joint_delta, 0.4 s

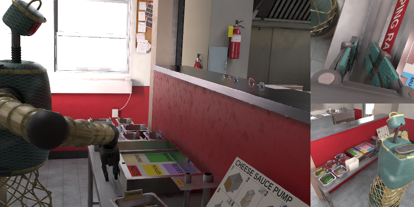R joints 96 49 69 134 86 52 -32, 505 -43 31, -3 40 -92, 91 39 14, 29. Torso joints 579. Camera 825 -1534 630, -9 98 -17, 99 9 4

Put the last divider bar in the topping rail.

R501481499470579528471500
